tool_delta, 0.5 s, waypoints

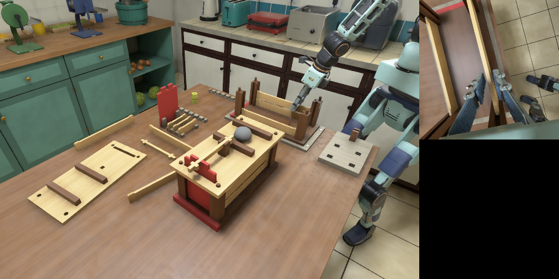R 365 535 959, -24 95 19, 63 0 78, 21. Base. Camera 625, 0 60 80, 100 0 0

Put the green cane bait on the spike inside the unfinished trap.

R542489400504464470527 B500500500
